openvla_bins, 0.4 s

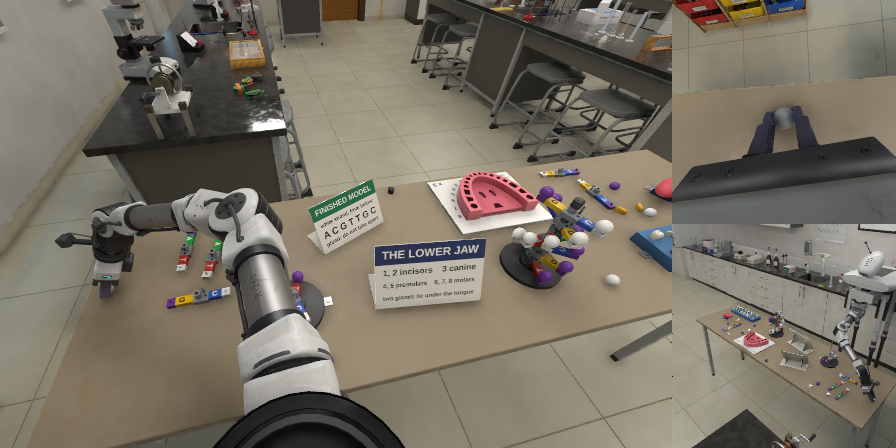R -571 158 731, -47 75 47, -37 -65 66, 26. Base. Head -13 46. Camera 654, 0 -70 -72

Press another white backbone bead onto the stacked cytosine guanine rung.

132 118 115 128 128 128 56 128 128 128 128 128
